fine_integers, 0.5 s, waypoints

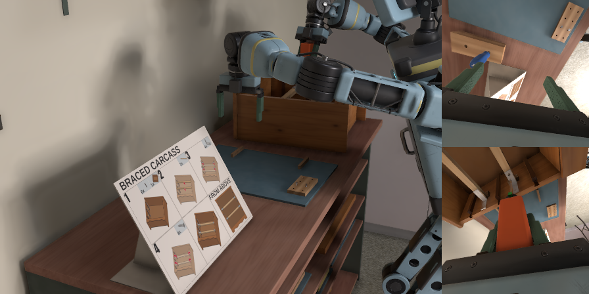R 428 -393 330, 18 36 -92, -89 45 1, 42. L 589 115 273, 1 1 -100, -98 20 -1, 110. Base. Camera 327 1579 750, 20 -91 -36, -98 -21 -2
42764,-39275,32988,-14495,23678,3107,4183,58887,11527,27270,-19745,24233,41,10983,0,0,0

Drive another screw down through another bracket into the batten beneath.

42717,-39396,32259,-14467,23666,3076,3192,58865,11553,27281,-19742,24232,40,10983,5,-4,0
